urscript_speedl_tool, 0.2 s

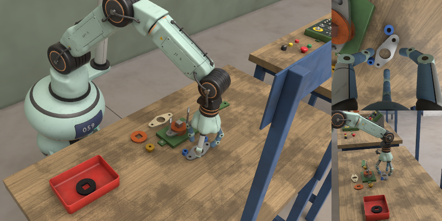R 153 756 789, -3 100 4, 69 6 -72, 65, tips 0 -40 147, 35 20 147, -35 21 146. Base. Camera 791, 3 61 79, 100 -5 0

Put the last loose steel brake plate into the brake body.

speedl(in_tool([-0.001, 0.002, 0.023, -0.02, 0.00, -0.02]), a=5)
rq_move(138)
set_thumb([0.000, 0.000, 0.000])
set_index([0.000, 0.000, 0.000])
set_middle([0.000, 0.000, 0.000])
set_base([0.000, 0.000, 0.00])
